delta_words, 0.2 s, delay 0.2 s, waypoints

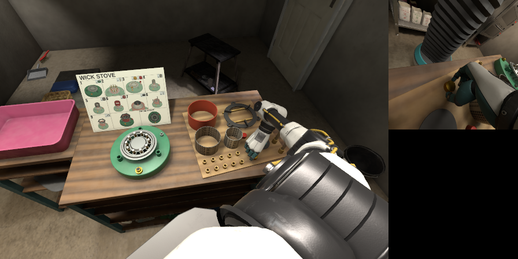R 284 748 433, 0 100 0, -65 0 -76, 19, tips 15 24 124, 15 72 125, 6 44 74, -10 40 66, -22 39 59. Base. Head -39 52. Camera 775, 0 79 62, 100 0 0

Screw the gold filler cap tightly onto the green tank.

R right 0 cw 1 close 18t500507499i500492499m500500498r500500498l500500500 B500500500 E500500
